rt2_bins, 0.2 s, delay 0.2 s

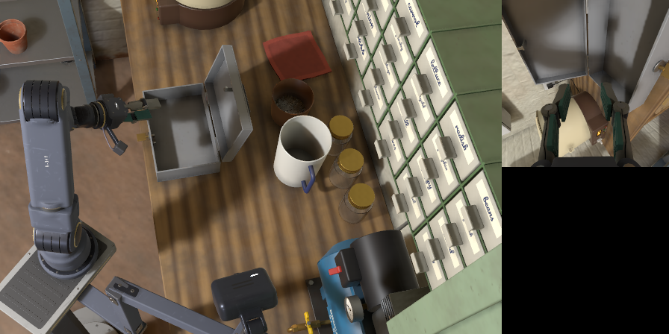R 499 63 1038, 78 -42 -47, -35 33 -88, 42. Camera -86 -481 2393, 40 17 -90, 55 -83 9

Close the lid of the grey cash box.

0 151 111 145 146 149 126 143
